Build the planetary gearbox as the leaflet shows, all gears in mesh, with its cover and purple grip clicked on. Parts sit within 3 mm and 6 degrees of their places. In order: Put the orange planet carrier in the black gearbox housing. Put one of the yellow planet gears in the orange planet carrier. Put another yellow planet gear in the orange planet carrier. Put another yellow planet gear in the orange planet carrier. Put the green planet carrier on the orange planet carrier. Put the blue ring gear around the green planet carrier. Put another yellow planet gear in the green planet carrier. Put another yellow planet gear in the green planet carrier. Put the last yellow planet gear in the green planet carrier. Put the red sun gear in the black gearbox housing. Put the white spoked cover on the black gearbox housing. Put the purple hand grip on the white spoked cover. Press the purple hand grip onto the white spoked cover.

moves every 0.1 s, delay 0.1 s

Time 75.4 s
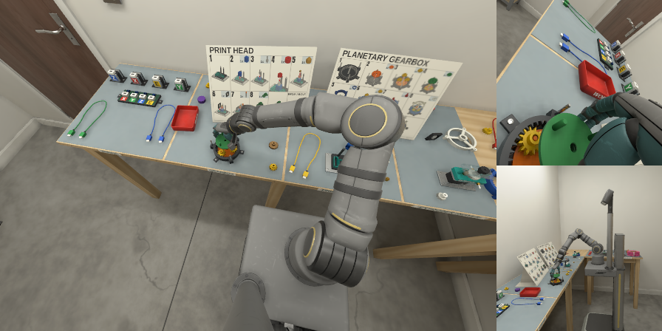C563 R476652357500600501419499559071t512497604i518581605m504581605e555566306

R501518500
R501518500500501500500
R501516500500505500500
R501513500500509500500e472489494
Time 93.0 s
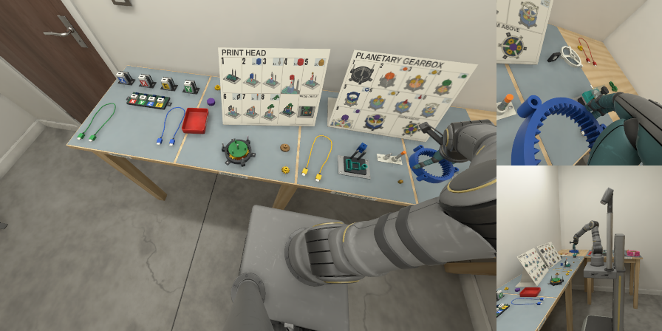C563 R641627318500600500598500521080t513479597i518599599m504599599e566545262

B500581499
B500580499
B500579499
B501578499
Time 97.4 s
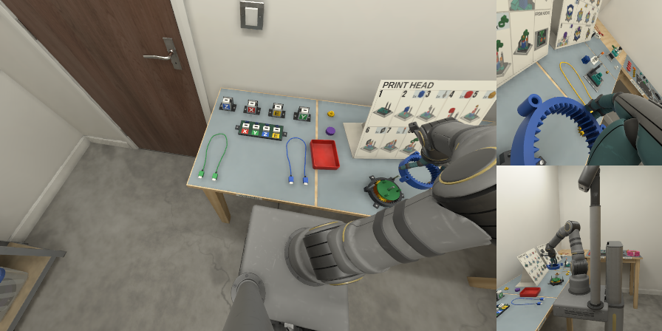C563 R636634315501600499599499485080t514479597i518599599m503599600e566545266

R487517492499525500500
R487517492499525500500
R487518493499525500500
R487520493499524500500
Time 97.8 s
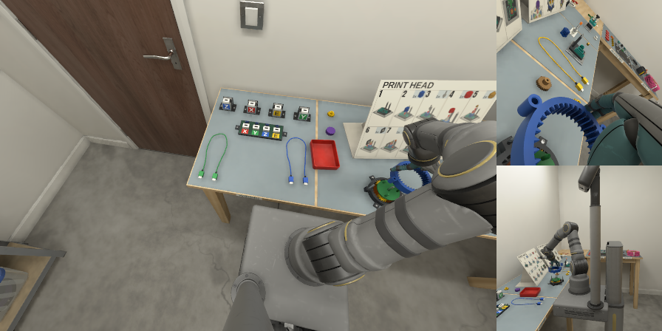C563 R631639312501600498591498458080t514479597i518599599m503599600e569547269

R488521494499522500500
R490522494499518500500e516511510
R493516497500512500500
R497509498
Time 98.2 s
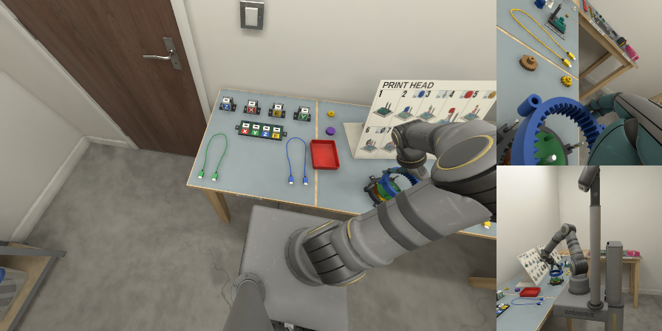C563 R628646310501600497578498438080t514479597i518599599m503599600e573550273

Rt497503501m501494501
hold
hold
hold
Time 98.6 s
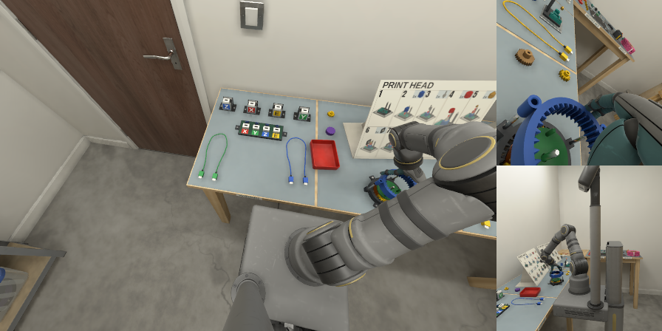C563 R627648310500600498576498435080t513479597i518599599m504599600e575551274

hold
R500500500
hold
R500501500
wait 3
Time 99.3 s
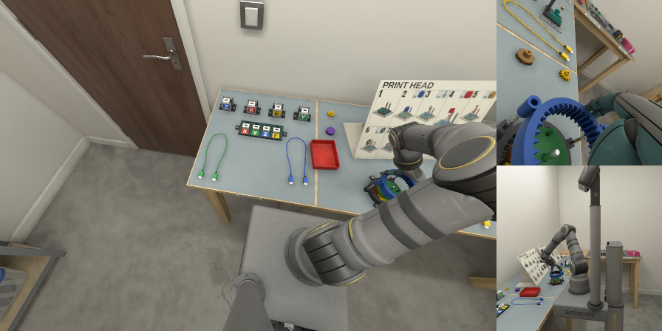C563 R627648310500600498576498435080t513479597i518599599m504599600e575551274

R501506501
R501513502
R501519502
R500520502t499503501
R500520501
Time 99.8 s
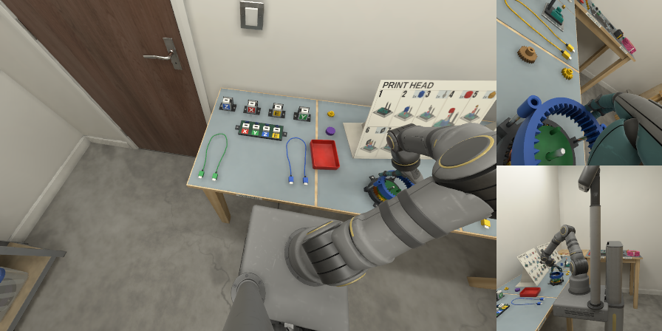C563 R627652310500600497576498435080t513479597i518599599m504599600e577554276

R500519500
R500518500
R500516500
R500511500
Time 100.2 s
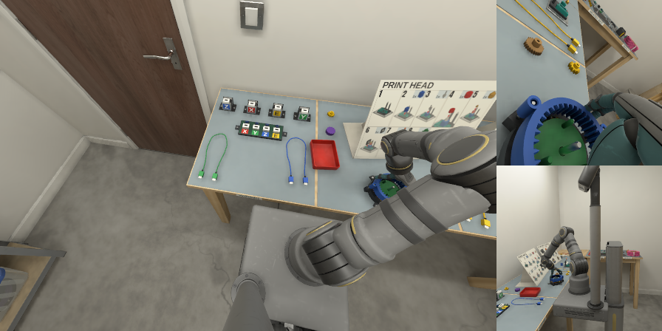C563 R627658310500600497576498435080t513479597i518599599m504599600e580556278

hold
hold
hold
Rt499502501i499489504m500496501
Rt500501501i500497502m500499501
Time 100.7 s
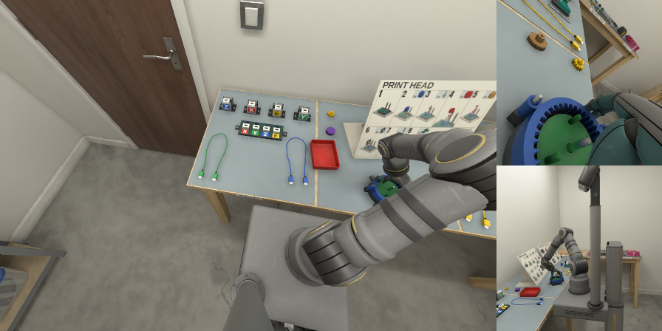C563 R627660310501600497576498435080t513479597i518599599m504599599e580557278

Rt500500499i500501500m500501500
Rt497499499i500501499m500501499
Rt499498498i500501499m500501498
R501500500t499497498i500502498m500502498
Rt500495497i500503497m500504497
Rt501496497
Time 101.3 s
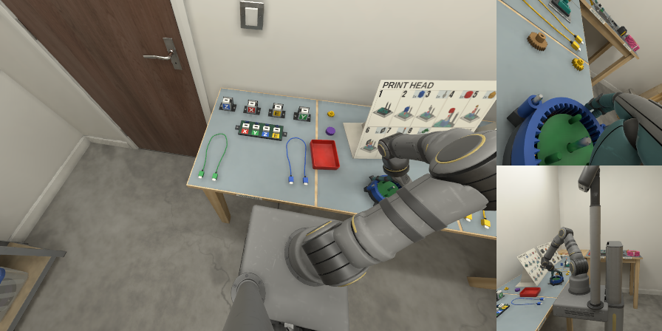C563 R627660310500600497576498435080t512477596i519601597m504601598e580557278

Rt501499499i500503498
Ri499502499
R500499501t500501501
R500492501i499500500
R500483502
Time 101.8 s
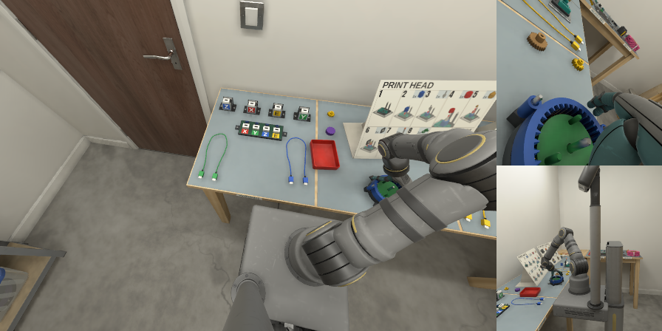C563 R627660310500600497576498435080t513474594i518605594m504605596e580557278

R498472506m500501500
R496468512e489490493
R494473519
R493484522
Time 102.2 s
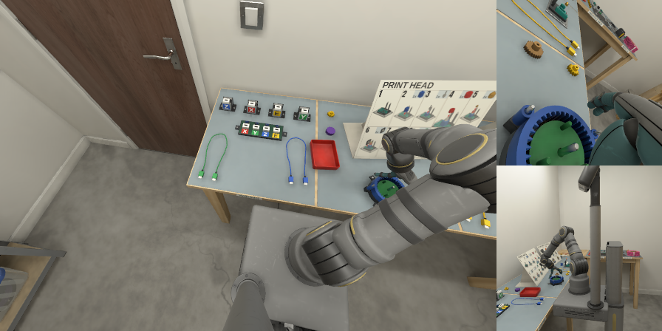C563 R627653312501600498576498435080t513474594i518605594m504605596e577554277

R495493517
R497498510
hold
hold
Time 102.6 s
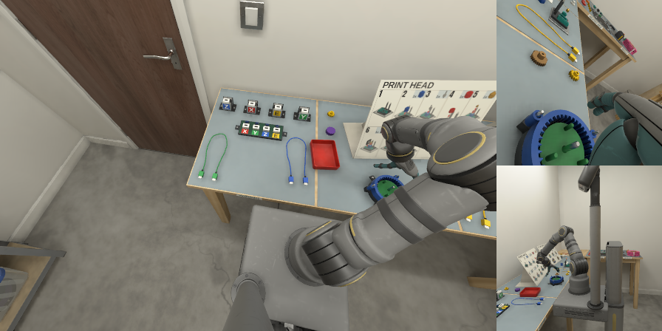C563 R625649317501600497576498435080t513474594i518605594m504605596e577554278

hold
Ri500499501m500499500
Rt500503503i499495504m499487503
Rt500508506i497490507m500452497
Rt500512508i496486508m501439480
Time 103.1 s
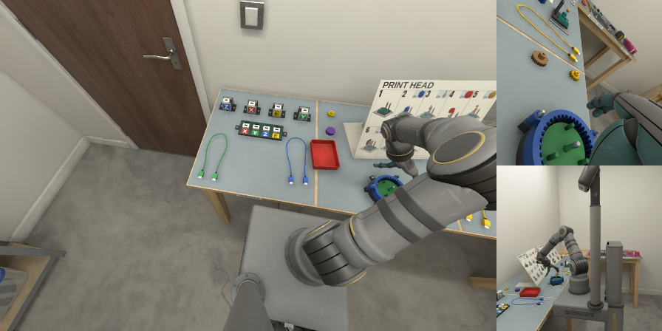C563 R625649317500600498576498435080t513475596i517603596m503597598e577554278

Rt500513506i496488506m502450468
Rt500509504
Rm501492486
Rm500498494
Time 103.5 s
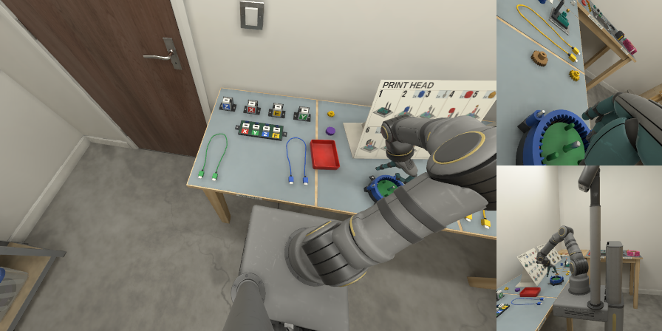C563 R625649317500600497576498435062t513489603i513589604m505538568e577554278

Rm500499495
R497499503500496500500t500505501i500495501m500499496
R491499508500490499500t500509500i500490499
R485498514500482499500t500511495i500487493
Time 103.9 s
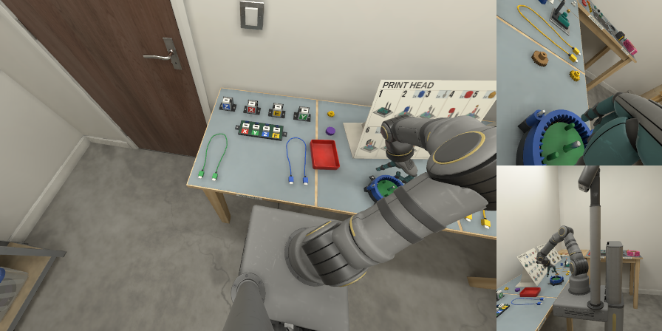C563 R625649318500600497577498436057t513492604i513586605m505537563e577554278

R481498518500478499500t500513489i500486487
R479498520499475500500t500512487i501489488
R479498520500475500500t500512491i501490494
R479498520500474500500t500511495i501490498
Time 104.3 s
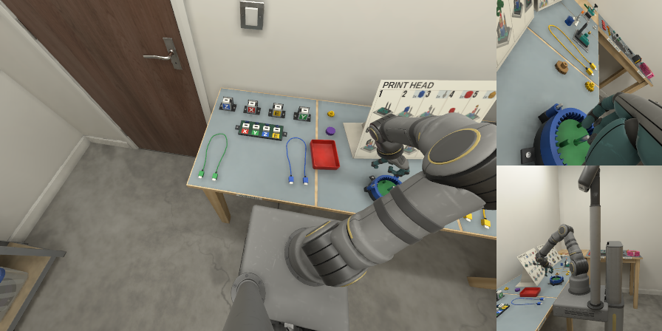C563 R619649323502600497590497456031t513508593i513568592m505536562e573552277

R479498520500475499500t501510498i500495500
R479498520500475499500t500504500i500495500
R479498520500475499500t500501500e491494495
R479498520500474500500e492494494
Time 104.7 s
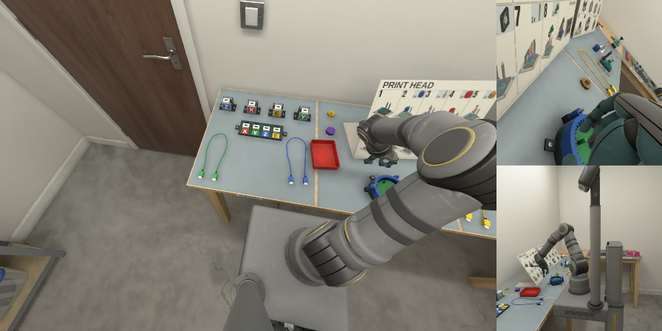C563 R612648329504600498598496483018t514518591i514560592m505536562e569549277

R479498520500474500500t500501500e493495494
R479498519501475500500t500500499i500498499
R479499519501475500500t501503499i501496499m500500499
R479499520501475500500t500501500i500499500m501500500
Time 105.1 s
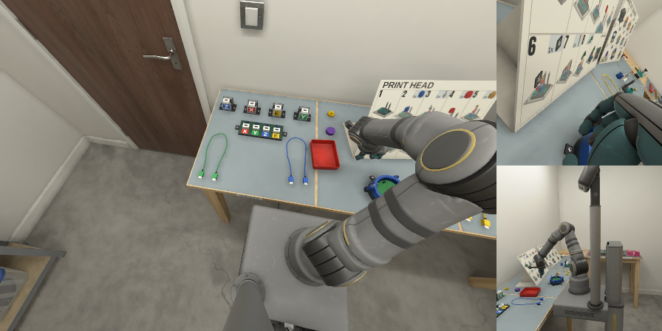C563 R605647336504600500599496512016t513518590i514558591m505536562e566548275

R480499520500474500500t500503499i500498499m500500499
R480499520500474500500t500501500i499502500m500500501
R479499521500474500500
R480500524501475500500
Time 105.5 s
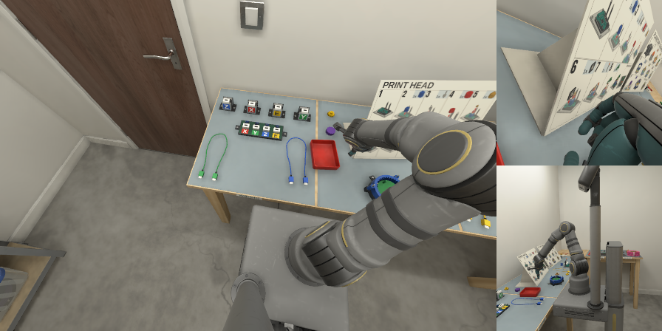C563 R599647342504600501592496539013t514521590i514557591m505536562e564547274

R481500529501475500500
R483500538501476500500
R486500550501476500500
R491500560501479500500
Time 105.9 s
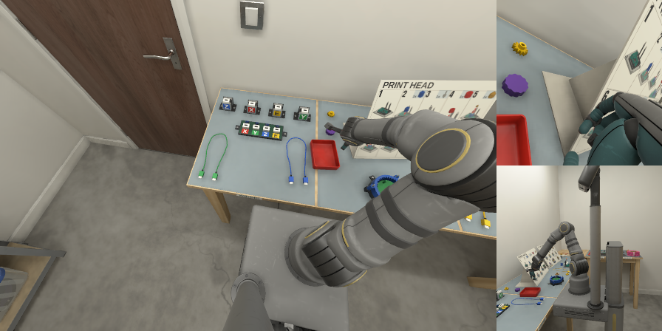C563 R592647352504600503578495563014t514520590i514558591m505536563e564547275

R498500568501484500500e530528531
R504499571500489500500e530535536
R508500573e527541539
R511501572e520545542
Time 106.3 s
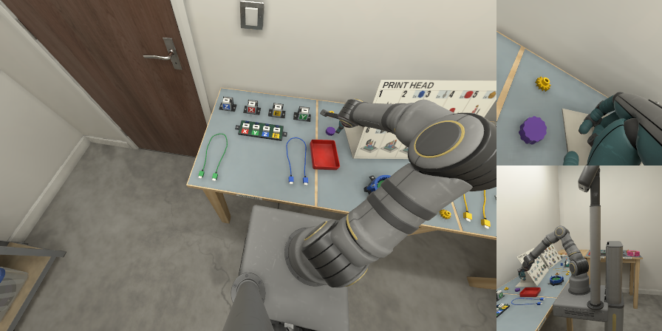C563 R592647376504600503564495576014t514520590i514558591m505536563e575558287

R512504570e513549544
R513509566501500500500e506552544
R512516562e500557543
R510524550
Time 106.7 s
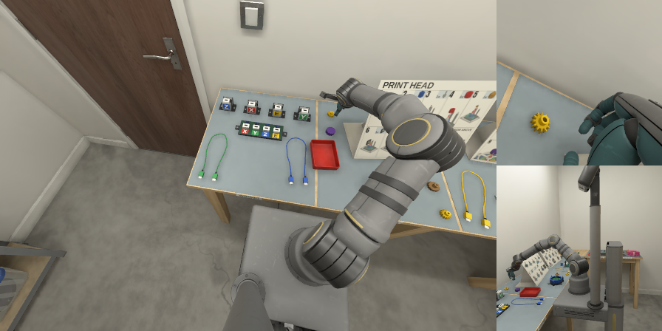C563 R595649395503600503564495577014t514520590i514558591m505536563e578570298

R508529535
R506527520
hold
R502508503
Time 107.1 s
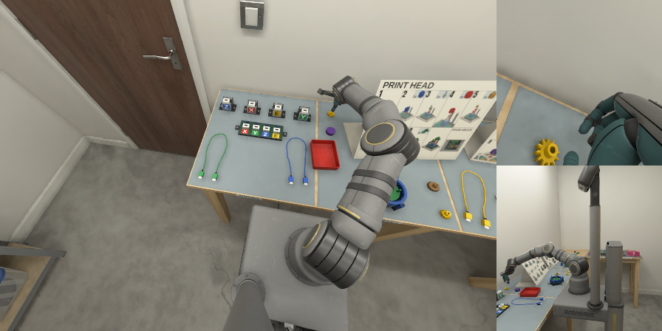C563 R597657407503600503564495577014t514520590i514558591m505536563e577586308

hold
hold
hold
R500509501
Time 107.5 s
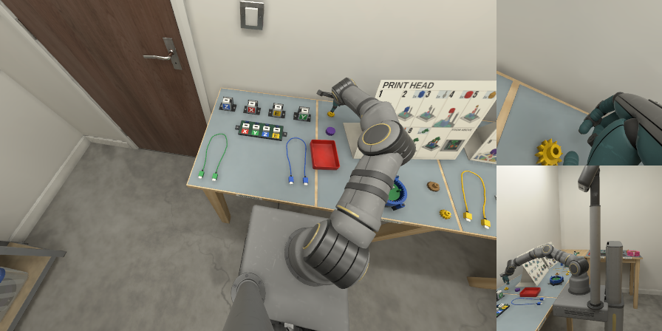C563 R597659407503600504564495577014t514520590i514558591m505536563e576587309

R500519502
R500528502
R501528502
R501520501
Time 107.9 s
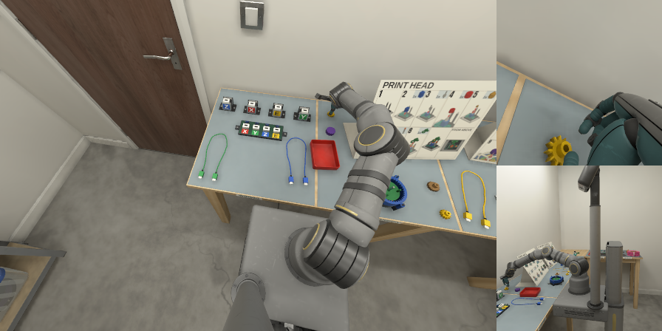C563 R597664408504600504564495577014t514520590i514558591m505536563e576590310

R500511500
hold
hold
hold
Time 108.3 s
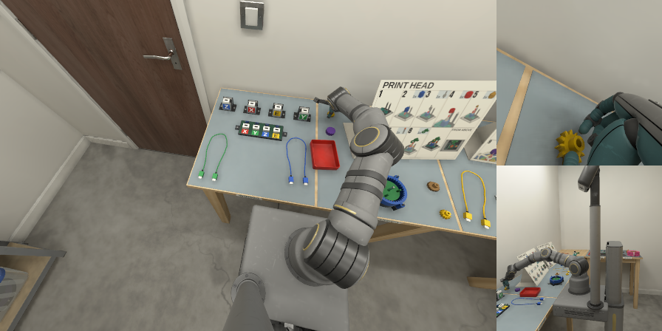C563 R597668408504600504564495577014t514520590i514558591m505536563e575593311

hold
Rt501504500i501496500
hold
Rt501504500i501495500
Ri500496500
Rt500502500i500496500
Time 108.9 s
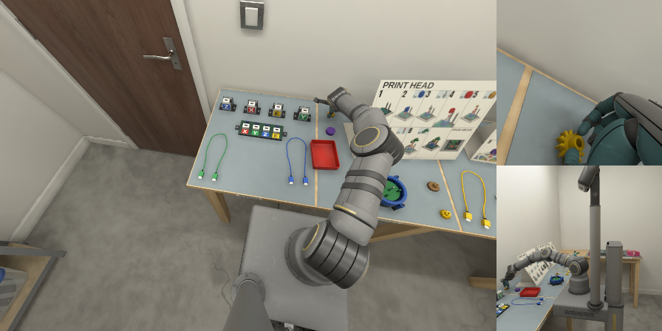C563 R597668408504600504564495577009t515524590i515555591m505536563e575593311

Rt500502500i500496500
Rt500502500i501496500
Rt500503500i501495500
Rt500500499i500499499m500500499
